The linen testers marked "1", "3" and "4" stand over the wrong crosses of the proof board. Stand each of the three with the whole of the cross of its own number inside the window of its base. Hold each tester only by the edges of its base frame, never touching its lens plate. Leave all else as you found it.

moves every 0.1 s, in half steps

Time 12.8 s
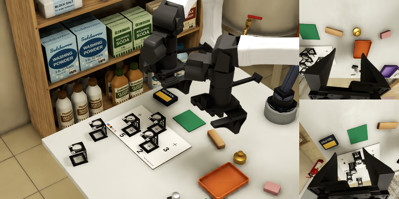C539 R512739560502600502547501412075 L546734509501600501547500412075

R500500500500500500491
R490502489499498504500
R475502471496494509500
R452512448493488517500
R432524428490484524500
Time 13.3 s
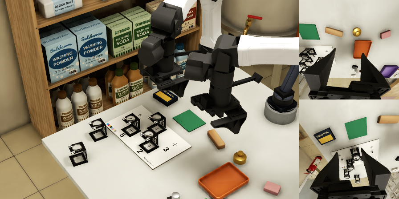C539 R506740554495600500551502414066 L546734509501600501547500412075

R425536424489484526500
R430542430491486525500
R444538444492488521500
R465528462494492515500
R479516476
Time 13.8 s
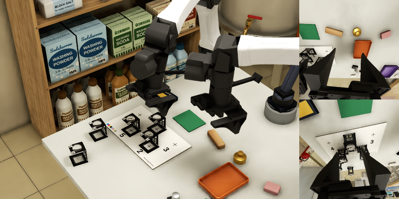C539 R494747541480598492557505418066 L546734509501600501547500412075

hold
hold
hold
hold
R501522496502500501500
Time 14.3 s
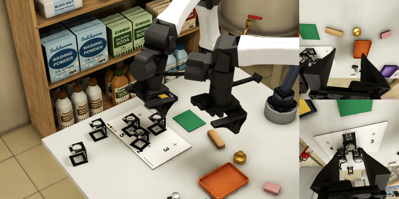C539 R494748541480598492557505418066 L546734509501600501547500412075

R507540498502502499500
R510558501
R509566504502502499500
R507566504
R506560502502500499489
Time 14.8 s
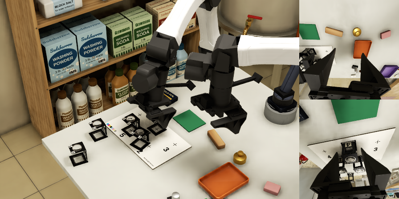C539 R495760541481598492556504417064 L546734509501600501547500412075

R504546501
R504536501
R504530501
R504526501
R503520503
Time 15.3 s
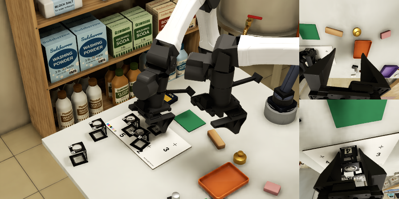C539 R495764541480598492556504418055 L546734509501600501547500412075

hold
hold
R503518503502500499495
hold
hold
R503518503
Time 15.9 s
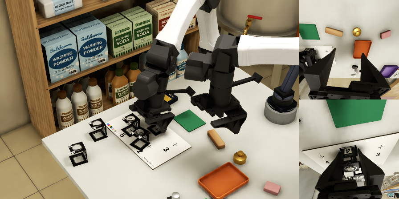C539 R495764540481598491557504418050 L546734509501600501547500412075

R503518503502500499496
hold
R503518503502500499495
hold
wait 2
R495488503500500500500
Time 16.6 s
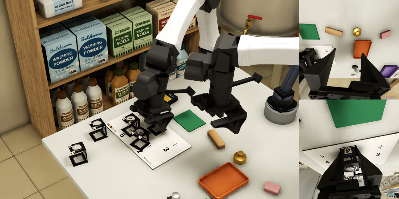C539 R495764540481598491556504418044 L546734509501600501547500412075

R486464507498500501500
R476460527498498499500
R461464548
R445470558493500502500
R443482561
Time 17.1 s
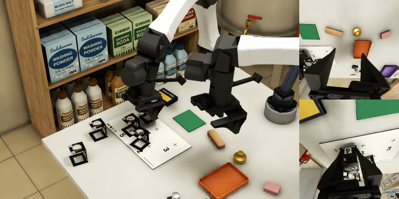C539 R487759550481598492556504417044 L546734509501600501547500412075

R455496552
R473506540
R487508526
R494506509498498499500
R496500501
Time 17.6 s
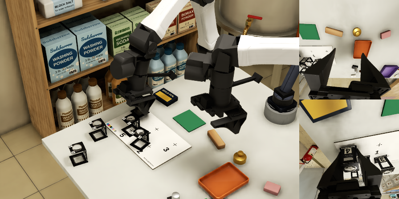C539 R482762558483598493557504418044 L546734509501600501547500412075

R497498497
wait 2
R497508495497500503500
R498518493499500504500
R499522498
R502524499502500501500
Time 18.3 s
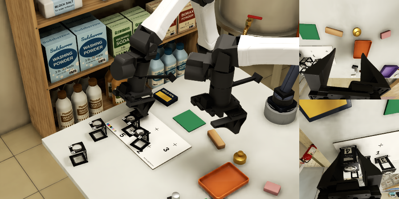C539 R482764557481598492557504418044 L546734509501600501547500412075

R504524501
R504520501
R502516501502500499500
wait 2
R500504500500500500510
R497492497499500502522
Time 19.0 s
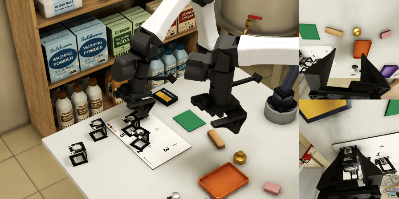C539 R482764557481598492557504418054 L546734509501600501547500412075

R499490496
R497490497
R495490495497500503500
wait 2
R493476494
R493458494
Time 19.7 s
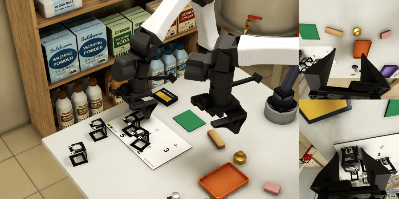C539 R482764558481598492557504418066 L546734509501600501547500412075

R496434493
R496420493
R497426489499498504500
R497440481500496500500
R495460457501494498500
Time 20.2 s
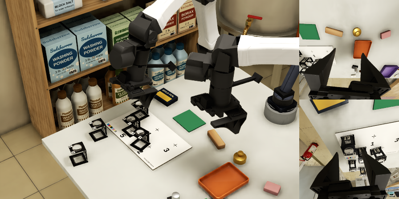C539 R482752556481598492558504418066 L546734509501600501547500412075

R489480433501490498500
R490502413503486495500
R494510405503484495500
R497510402503484495500
R501506403502486494500
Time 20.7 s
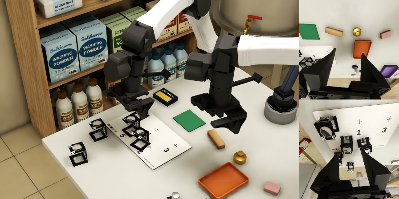C539 R479748538483598491566504425066 L546734509501600501547500412075

R506506413501488496500
R511508426503488497500
R512508447503492497500
R510508470501496496500
R508506484
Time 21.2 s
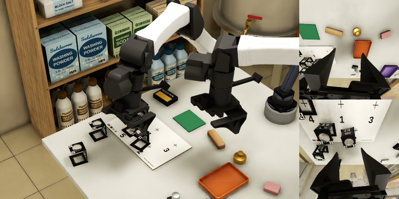C539 R479748521485598490573504431066 L546734509501600501547500412075

hold
hold
hold
R501524496503502497500
R497538495503504495500
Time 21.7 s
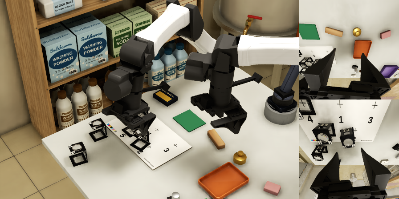C539 R479748520485598490573504431066 L546734509501600501547500412075

R497552495506502491500
R499562498508502492500
R498566499508502492500
R499562502506502493489
R499552502
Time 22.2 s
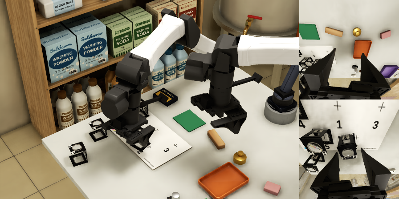C539 R479758520490599495572504431066 L546734509501600501547500412075

R499540502501502498500
R498534499
R501530502
R499518502
hold
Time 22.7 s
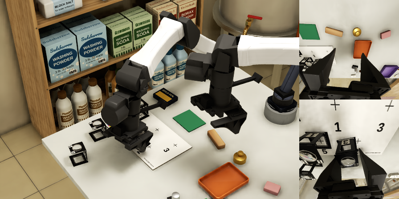C539 R479764519490599495572504431055 L546734509501600501547500412075

hold
R501520502
R503526505503500497500
hold
hold
R503526505503502497495
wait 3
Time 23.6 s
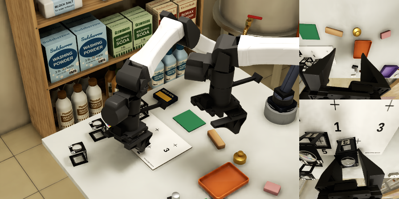C539 R479764519490599495572504431050 L546734509501600501547500412075

R503526505503500495496
hold
R503526505503500497495
hold
hold
hold
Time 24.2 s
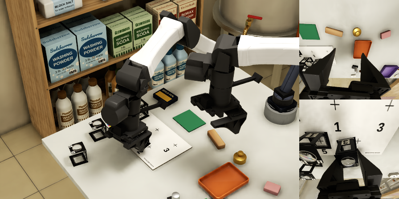C539 R479764519490599495572504431044 L546734509501600501547500412075

R506502502502502499500 L505500489
R511480499500502500500 L513500474
R525470498498508501500 L523500459
R544464491495512505500 L528498449
R569462489494516509500 L529496446
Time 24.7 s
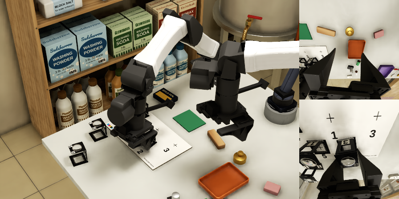C539 R485762520490599497568504427044 L550734501502600500547499412075

R583468491494518509500 L526496449
R582476495494520507500 L519496459
R571486498497520505500 L513498473
R552492499497514503500
R533496500497510503500
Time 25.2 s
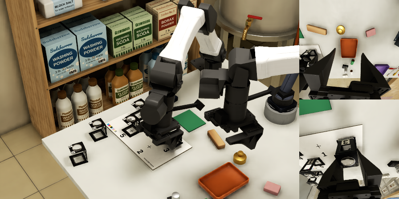C539 R503761519487599496558505418044 L554734494502600500547499412075

R516498500
R504496499
hold
hold
R497494497496502501500
R496502499494502500500
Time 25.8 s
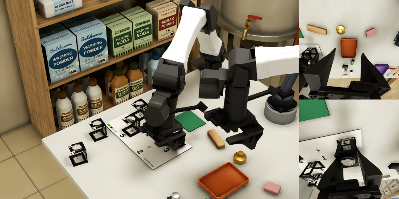C539 R504763519487599497556505418044 L554734494502600500547499412075

R499506498494500500500
R498506499
R499504498
R499506498498500499500 L499498496
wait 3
R497496497498500499510
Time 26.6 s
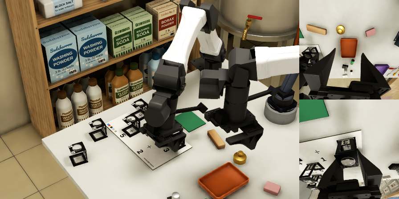C539 R504764519487599496556504418044 L554734494502600500547499412075

R497490497498500501522
R499488496
hold
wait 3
R494470498
R494450500496502501500
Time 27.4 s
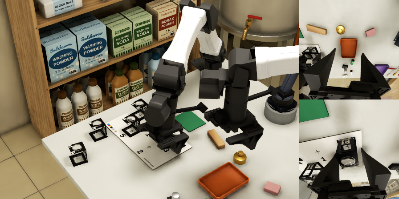C539 R504763519487599496556504418066 L554734494502600500547499412075

R496426501
R498410501
R488408505495500503500
R476420512495500505500
R451448529495500505500
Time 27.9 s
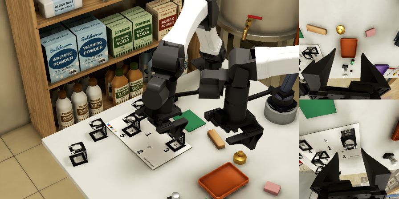C539 R502748521486599496556504417066 L554734494502600500547499412075

R428474545495498505500
R412484558494498507500
R410488561492500506500
R419492557492500506500
R431498550
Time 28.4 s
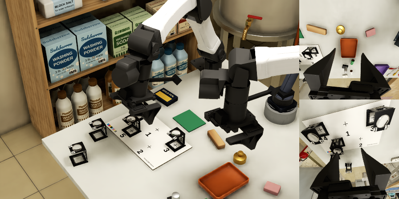C539 R482746533482598492556504417066 L554734494502600500547499412075

R453500535495498503500
R472498521495498503500
R485496510
R493494502
hold
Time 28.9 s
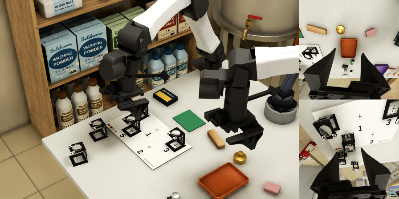C539 R475748539481598492556504417066 L554734494502600500547499412075

hold
R501504496
R501520496
R502544499498500499500
R502562499501500498500
R502566499
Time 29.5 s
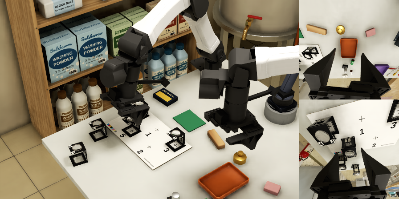C539 R476754538481598492556504417066 L554734494502600500547499412075

R502564499501500498489
R504556501
R505546503
R505536503
R506528502
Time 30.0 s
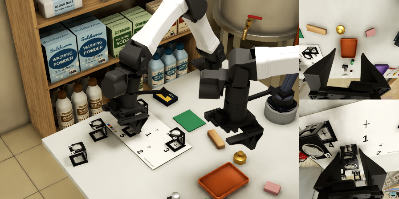C539 R476764538481598492556504417055 L554734494502600500547499412075

hold
hold
R504516501501500496495
hold
R504516499501500498496
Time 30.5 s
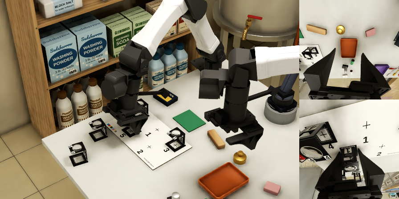C539 R476764538481598491556503417050 L554734494502600500547499412075

hold
R502516501501500498495
hold
R504516501
hold
R504516501503500497496
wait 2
R505486495498500499500
R511462490498500501500
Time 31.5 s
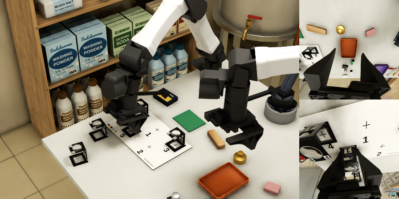C539 R476764538481598491556503417044 L554734494502600500547499412075

R532456490497500503500
R553460489497502505500
R572466494
R576476503497500505500
R563492512497500505500
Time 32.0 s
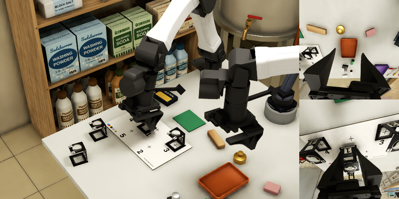C539 R489759537481598491556504417044 L554734494502600500547499412075

R543502516
R524506510
R509504504
R500500500497502503500
R499494498
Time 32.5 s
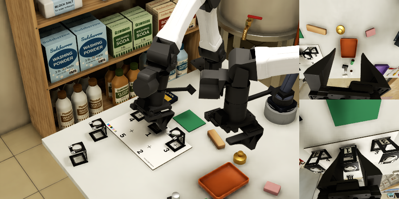C539 R496762540481598491556504417044 L554734494502600500547499412075

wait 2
R494504498499502504500
R493516502499504504500
R496522501501504502500
R499522502
R497520503
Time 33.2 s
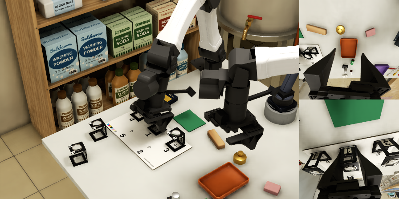C539 R495764540479598492555505417044 L554734494502600500547499412075

R498518501
hold
hold
R496502499500502500510
R495490497498500501522
R497488495
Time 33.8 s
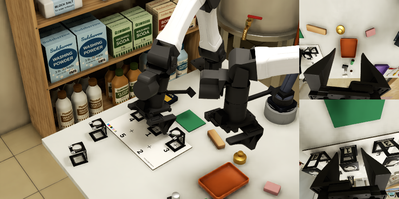C539 R495764540480598491555504417066 L554734494502600500547499412075

hold
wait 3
R496472493497500503500
R496454493
R497430495497502505500
R503410503
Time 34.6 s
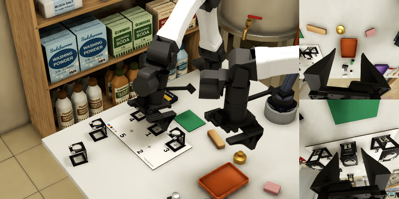C539 R495759540479597492555505417066 L554734494502600500547499412075

R514396524497500503500
R527394548498500501500
R537410565500500500500
R538430568
R533458556
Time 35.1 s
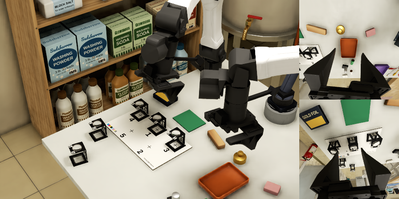C539 R501738550478597490555504417066 L554734494502600500547499412075

R526480544
R516494527
R510498517
R505498512502500499500
hold
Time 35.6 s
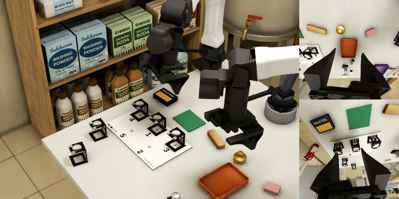C539 R504736555478597491555504417066 L554734494502600500547499412075

hold
hold
hold
hold
hold
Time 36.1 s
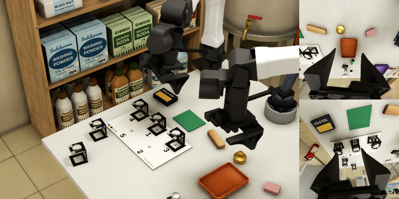C539 R504736555479597491555505417066 L554734494502600500547499412075

hold
hold
hold
hold
hold
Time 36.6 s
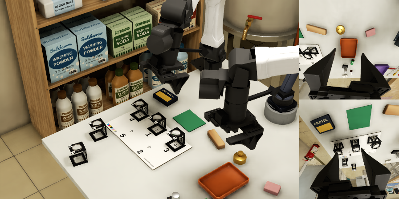C539 R504736555479597491555505417066 L554734494502600500547499412075

done
